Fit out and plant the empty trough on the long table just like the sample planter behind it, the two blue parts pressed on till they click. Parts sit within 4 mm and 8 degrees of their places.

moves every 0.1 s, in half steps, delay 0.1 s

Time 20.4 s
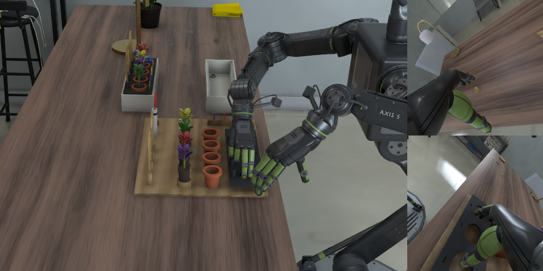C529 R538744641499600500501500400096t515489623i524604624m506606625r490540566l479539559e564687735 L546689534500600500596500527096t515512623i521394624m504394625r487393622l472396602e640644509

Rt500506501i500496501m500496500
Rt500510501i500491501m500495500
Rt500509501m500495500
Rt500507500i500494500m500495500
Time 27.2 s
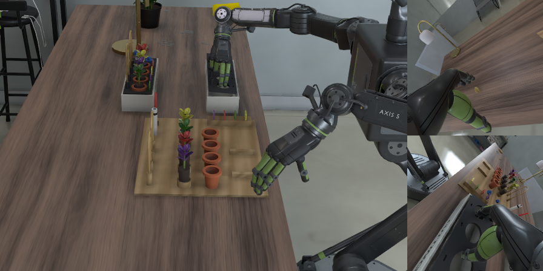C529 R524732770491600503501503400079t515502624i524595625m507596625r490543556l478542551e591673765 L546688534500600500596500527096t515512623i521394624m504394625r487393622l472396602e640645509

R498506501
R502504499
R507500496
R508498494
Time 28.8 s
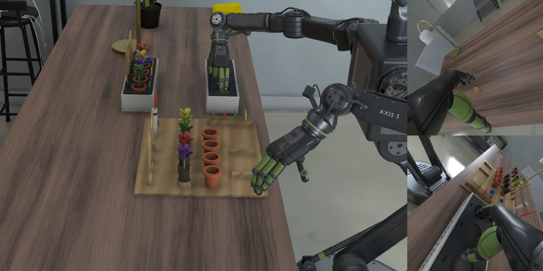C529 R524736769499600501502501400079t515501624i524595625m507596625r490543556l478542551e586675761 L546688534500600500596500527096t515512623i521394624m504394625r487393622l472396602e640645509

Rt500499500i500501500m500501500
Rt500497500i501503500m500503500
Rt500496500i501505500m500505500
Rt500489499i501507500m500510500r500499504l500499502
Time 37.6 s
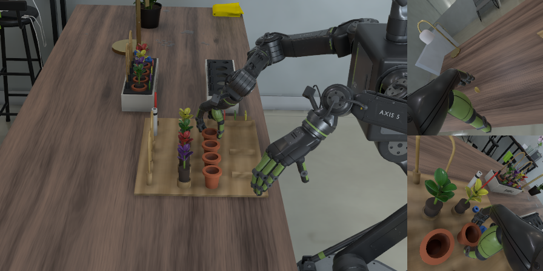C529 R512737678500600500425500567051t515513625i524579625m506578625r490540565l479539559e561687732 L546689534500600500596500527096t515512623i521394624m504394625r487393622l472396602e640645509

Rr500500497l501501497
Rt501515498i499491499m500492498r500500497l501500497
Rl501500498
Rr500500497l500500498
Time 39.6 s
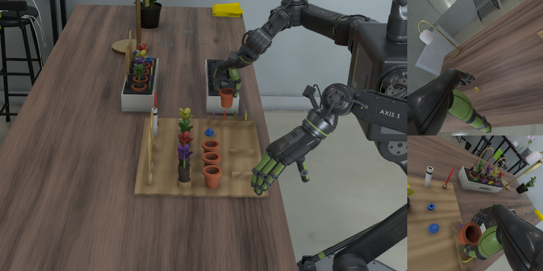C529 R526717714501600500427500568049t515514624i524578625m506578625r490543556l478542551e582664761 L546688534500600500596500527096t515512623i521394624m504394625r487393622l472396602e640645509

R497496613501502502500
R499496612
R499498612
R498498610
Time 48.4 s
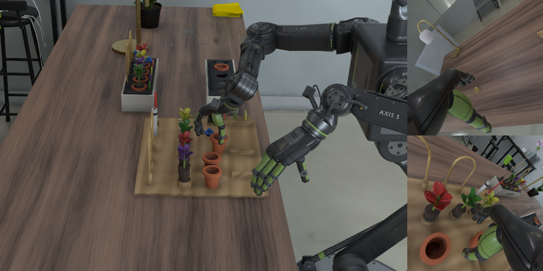C529 R512730659500600501426500567067t515506625i524588625m506588625r490540566l478539560e551672715 L546689534500600500596500527096t515512623i521394624m504394625r487393622l472396602e640645509

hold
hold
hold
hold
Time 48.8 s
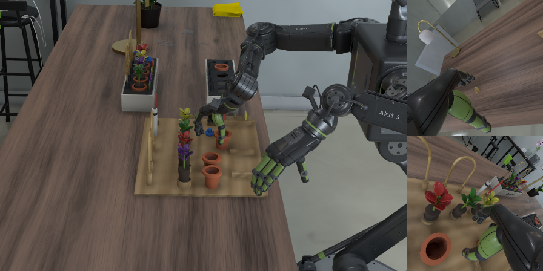C529 R512730658500600501426500567067t515506625i524588625m506588625r490540566l478539560e551672715 L546689534500600500596500527096t515512623i521394624m504394625r487393622l472396602e640645509

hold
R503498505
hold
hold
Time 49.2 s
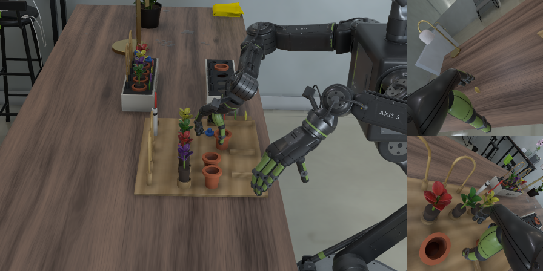C529 R512730659500600501426500567067t515506625i524588625m506588625r490540566l478539560e551672715 L546689534500600500596500527096t515512623i521394624m504394625r487393622l472396602e640645509

hold
R507498510
R513498523500498500500
R523498540500496500500
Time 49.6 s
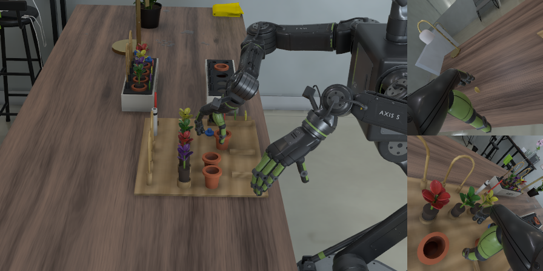C529 R513730660500600501426500567067t515506625i524588625m506588625r490540566l478539560e551672716 L546689534500600500596500527096t515512623i521394624m504394625r487393622l472396602e640645509

R530498555
R534498561498496501500
R533498560
R526498545500498500500
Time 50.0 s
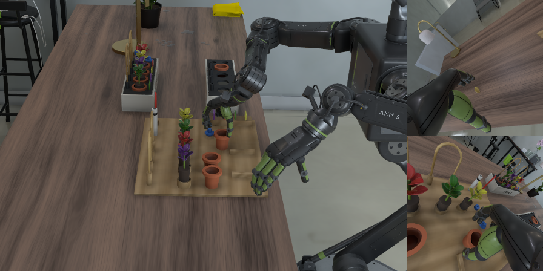C529 R519730671499600500424500565067t515506625i524588625m506588625r490540566l478539560e556672728 L546689534500600500596500527096t515512623i521394624m504394625r487393622l472396602e640645509

R516498528
R506498513e504492509
hold
hold
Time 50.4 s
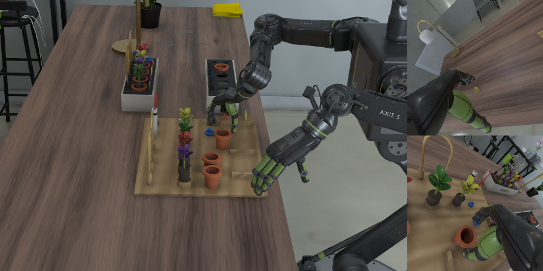C529 R522730676499600500423499564067t515506625i524588625m506588625r490540566l478539560e559671734 L546689534500600500596500527096t515512623i521394624m504394625r487393622l472396602e640645509

hold
hold
R502506503499498498500
R502514503
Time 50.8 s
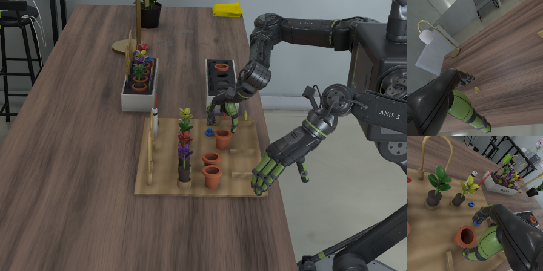C529 R522730676500600500423500564067t515506625i524588625m506588625r490540566l478539560e559671734 L546689534500600500596500527096t515512623i521394624m504394625r487393622l472396602e640645509

R501520502
R501524502
R503522501
R503516501
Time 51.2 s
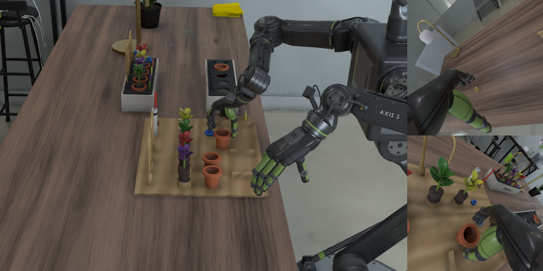C529 R522735676500600500423501564067t515506625i524588625m506588625r490540566l478539560e559673734 L546689534500600500596500527096t515512623i521394624m504394625r487393622l472396602e640645509

R501506502
hold
hold
Rt500504500i500495500m500495500
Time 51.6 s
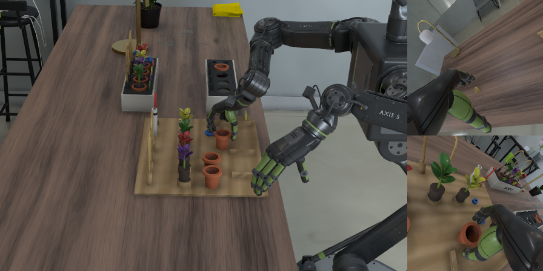C529 R522737676500600500423500563067t515506625i524588625m506588625r490540566l478539560e559675734 L546689534500600500596500527096t515512623i521394624m504394625r487393622l472396602e640645509

hold
Rt500504500i500495500m500495500
Rt499504500i500495500m500495500
Rt499504500i500495500m500495500
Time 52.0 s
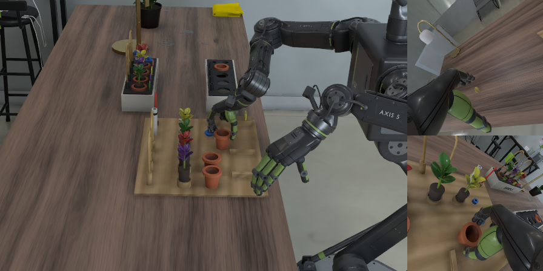C529 R522737676500600500423500563056t515510625i524582625m506582626r490540566l478539560e559675734 L546689534500600500596500527096t515512623i521394624m504394625r487393622l472396602e640645509

R501500502t500504500i500495500m500495500
Rt500504500i500495500m500495500
Rt500499500i499500500m500499500
Rt500505500i499498500m500498499r500500499l501500499
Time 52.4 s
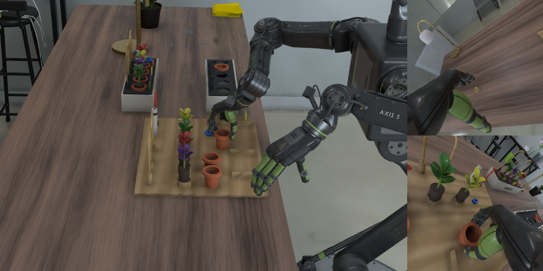C529 R522737676500600500423500564051t515512625i524578625m506578626r490540566l478539560e559675734 L546689534500600500596500527096t515512623i521394624m504394625r487393622l472396602e640645509

Rt501512499i499496500m500496499r500500497l501500497
Rt501516498i500493499m500494498
R501498502r500500497l501501497
Rt501515498i499491499m500491498r500500497l501501497
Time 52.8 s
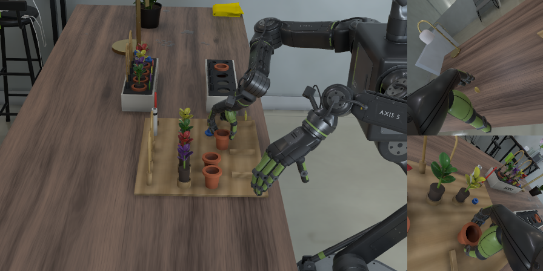C529 R522737676500600500423500563049t515513625i524578625m506578625r490540564l479539557e559675734 L546689534500600500596500527096t515512623i521394624m504394625r487393622l472396602e640645509

hold
Rr500500497l500500498
Rr500501497l500500498
hold
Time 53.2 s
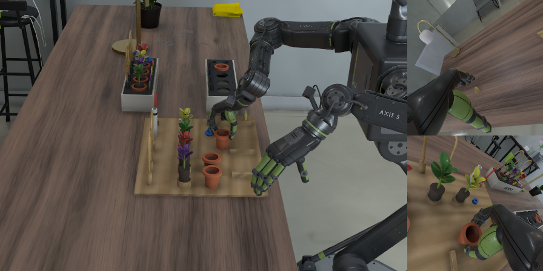C529 R522737676500600500423500564049t515513624i524577626m506577625r490540560l479540554e559675734 L546689534500600500596500527096t515512623i521394624m504394625r487393622l472396602e640645509

R501494502t500516498r500501497l500501498
R501486502
R509478503
R523472506500502500500r500501499l500501499
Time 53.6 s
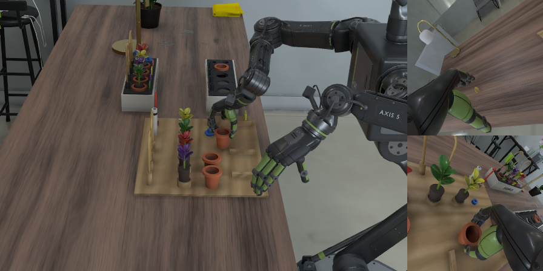C529 R522735676500600500423500564049t515513624i524577626m506577625r490541557l478541552e559674734 L546689534500600500596500527096t515512623i521394624m504394625r487393622l472396602e640645509

R537464519
R547452541500502500500e520464540
R542452568r499501499e535446559
R525460590500502500500e554454577
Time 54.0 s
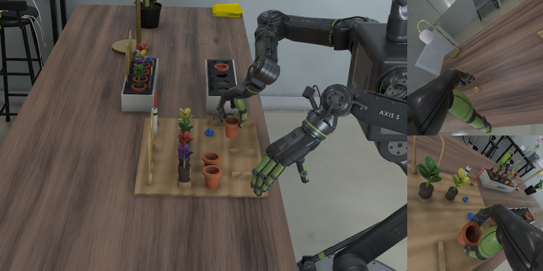C529 R530727682500600500424500564049t515513624i524577626m506577625r490542556l478541551e562670739 L546689534500600500596500527096t515512623i521394624m504394625r487393622l472396602e640645509

R508472604e572468584
R496480609499502498500
R491484608
R490486606502502499500
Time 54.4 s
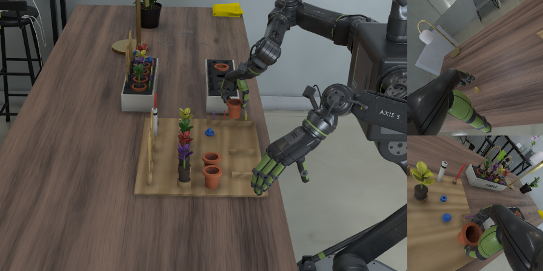C529 R531721704501600499425501566049t515513624i524577626m506577625r489542556l478541551e577662757 L546689534500600500596500527096t515512623i521394624m504394625r487393622l472396602e640645509

R490486606503504501500
R490486606
R489486609500502500500
R489484609500502500500
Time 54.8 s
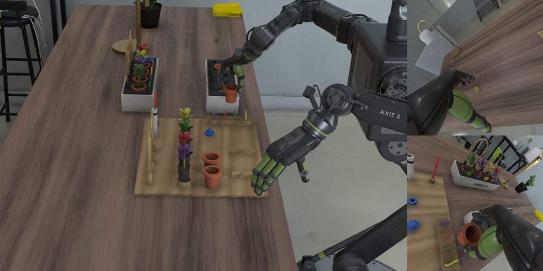C529 R529719727501600500426500567049t515513624i524577626m506577625r489542556l478541551e595662768 L546688534500600500596500527096t515512623i521394624m504394625r487393622l472396602e640645509

R490484606
R490486606501502502500
R490486606
R490486606500502500500
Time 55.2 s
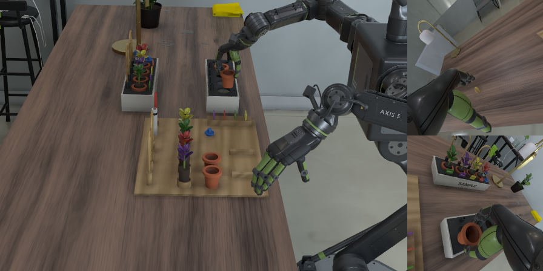C529 R527715751500600500427500568049t515513624i524577626m506577625r489542556l478541551e611662773 L547688534500600500596500527096t515512623i521394624m504394625r487393622l472396602e640645509

R490488606500504500500
R490488606
R490498599
R490510589501502502500
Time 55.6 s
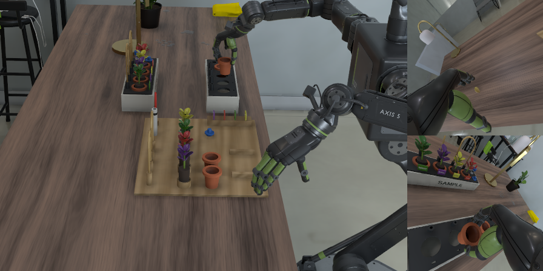C529 R525714776501600500428501569049t515513624i524577626m506577625r489542556l478541551e619662774 L547688534500600500596500527096t515512623i521394624m504394625r487393622l472396602e640645509

R493522568
R496526534
R500520510
hold
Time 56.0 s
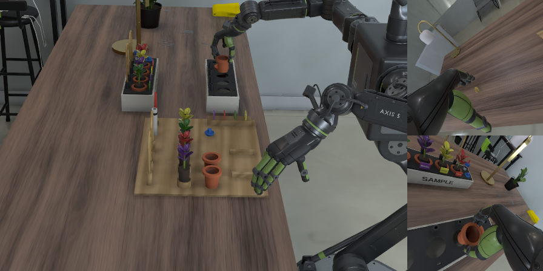C529 R524718786501600500428500570049t515513624i524577626m506577625r489542556l478541551e619662774 L547688534500600500596500527096t515512623i521394624m504394625r487393622l472396602e640645509

hold
hold
hold
hold
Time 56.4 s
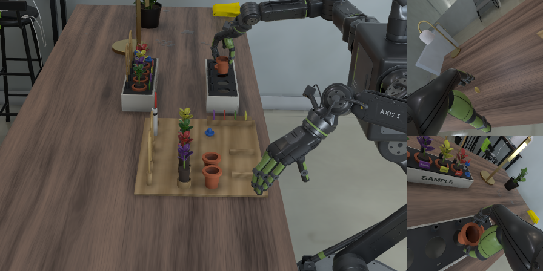C529 R524719786500600501428500570049t515513624i524577626m506577625r489542556l478541551e619662774 L547688534500600500596500527096t515512623i521394624m504394625r487393622l472396602e640645509

hold
R499498498
R498498497
R498498497
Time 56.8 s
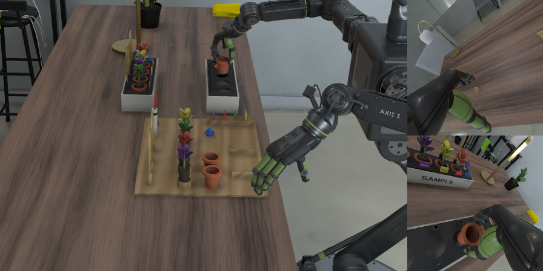C529 R524719786500600501428500570049t515513624i524577626m506577625r489542556l478541551e619662774 L547688534500600500596500527096t515512623i521394624m504394625r487393622l472396602e640645509

hold
hold
R499506498498500501500
R500518500498502504500
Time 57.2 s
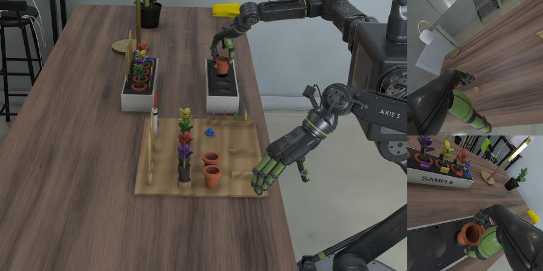C529 R524719785500600500428500570049t515513624i524577626m506577625r489542556l478541551e618662774 L547688534500600500596500527096t515512623i521394624m504394625r487393622l472396602e640645509

R500532500
R500542500498500501500
R500542500
R500536500i500492499m499493499r500501500
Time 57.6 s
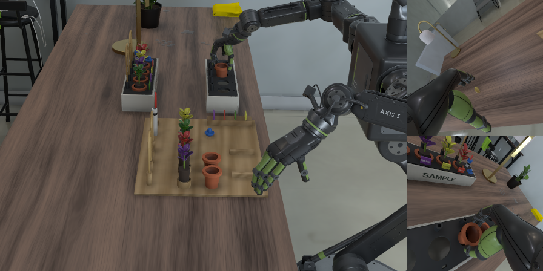C529 R524727785499600499429500570049t515513624i524577626m506577625r489542556l478541551e618663774 L547688534500600500596500527096t515512623i521394624m504394625r487393622l472396602e640645509

R500526500
R500516500
R500506500
hold
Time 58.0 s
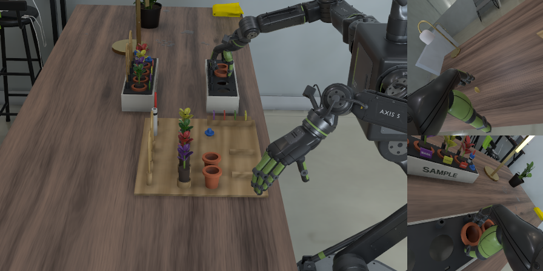C529 R524732786498600499429500570049t514513624i524577626m506577626r490543556l478541551e617664774 L547688534500600500596500527096t515512623i521394624m504394625r487393622l472396602e640645509

hold
Rt500512499i499494499m500494499
Rt500504500i500498500m500498500
Rt500499500i500501500m500501500
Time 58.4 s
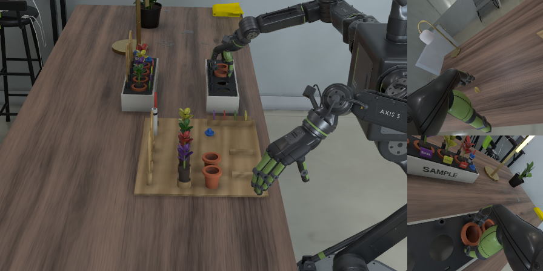C529 R524732786498600499429500570049t514513624i524577626m506577626r490543556l478541551e617664774 L547688534500600500596500527096t515512623i521394624m504394625r487393622l472396602e640645509

Rt500497500i500503500m500503500
Rt500495500i500505500m500505500
Rt501494500i500508500m500509500r500498503l500499501
Rt501497500m500507500r500499503l501498505
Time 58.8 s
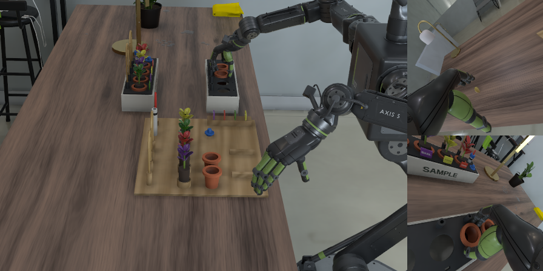C529 R524732786498600499429500570060t514508625i525583626m506583626r490543557l478541551e617664774 L547688534500600500596500527096t515512623i521394624m504394625r487393622l472396602e640645509

Rt501500500i499503500m501505500r500498507l500499504
Rr500500504
Rt500501500m500499500r500500504l500500502
Rr500500502
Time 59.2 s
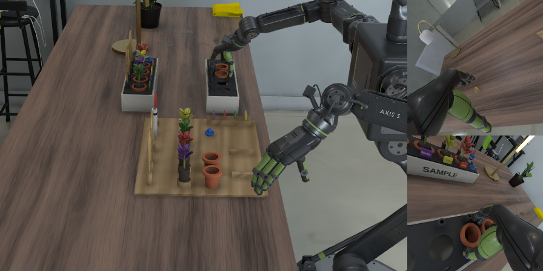C529 R524732786498600499429500570064t515507625i524586626m506587626r490541563l478540556e617664774 L547688534500600500596500527096t515512623i521394624m504394625r487393622l472396602e640645509

Rr500500502l501500502
Rr500500502l501500502
Rt500498500i500502500m500502500
R501494497r500499501
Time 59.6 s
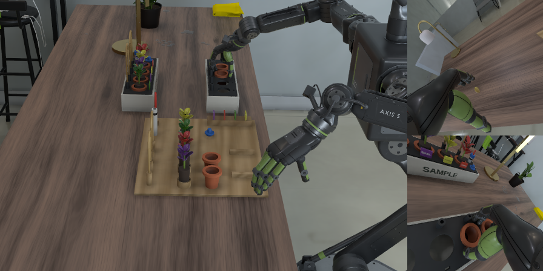C529 R524732786498600499429500570064t515507625i524586626m506586626r490541565l478540558e617664774 L547688534500600500596500527096t515512623i521394624m504394625r487393622l472396602e640645509

R501486497r500499501l500500501
R500478500
R501474497
R505470482l501499501
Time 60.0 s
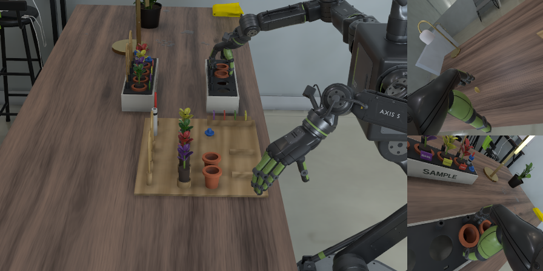C529 R524728785498600499429500570067t515506625i524588626m506588626r490540566l478540559e618663774 L547688534500600500596500527096t515512623i521394624m504394625r487393622l472396602e640645509

R510468464
R518480434
R525494408502498499500
R527500394
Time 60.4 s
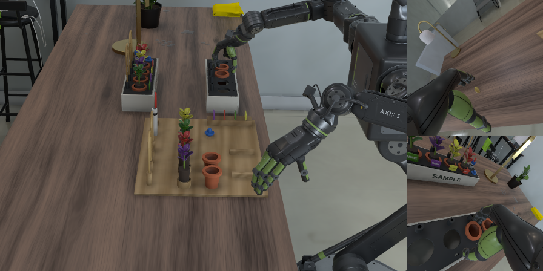C529 R527724772498600499428499570067t515506625i524588626m506588626r490540566l479539560e620663774 L547688534500600500596500527096t515512623i521394624m504394625r487393622l472396602e640645509

R525502391
R515502391e465498495 Le498500501
R505504390499498498500e446496491
R497500389
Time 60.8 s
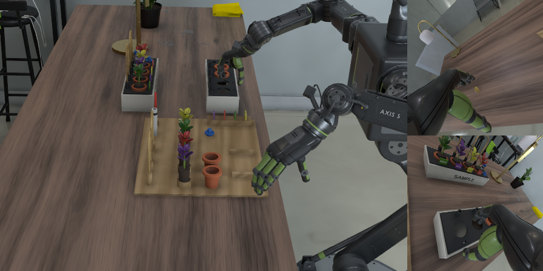C529 R530724748498600500428499569067t515506625i524588626m506588626r490540566l479539560e613663773 L547688534500600500596500527096t515512623i521394624m504394625r487393622l472396602e640645509

R494504388
R492504389
R492502389501498497500
R492502389e403500453
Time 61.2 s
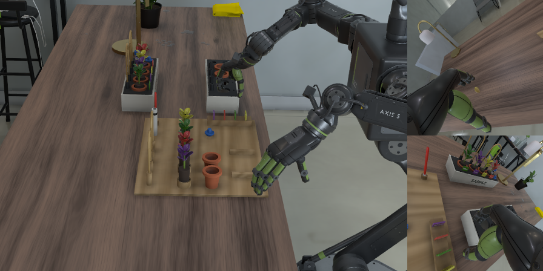C529 R529725724499600500427499569067t515506625i524588626m506588626r490540566l479539560e594664767 L546688534500600500596500527096t515512623i521394624m504394625r487393622l472396602e640645509

R492502389 Le500500500
R494500391
R494500391500498500500
R495504390
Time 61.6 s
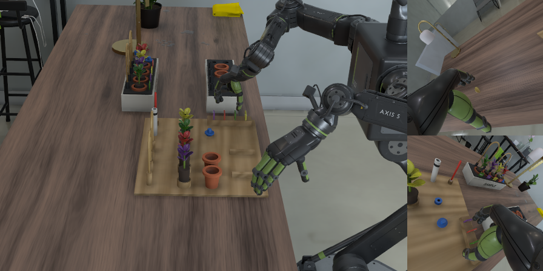C529 R527726700500600500427500568067t515506625i524588626m506588626r490540566l479539560e573665753 L546689534500600500596500527096t515512623i521394624m504394625r487393622l472396602e640645509

R494502391
R494502391e433510408
R494502391e438488402
R485500392500498500500e445472394
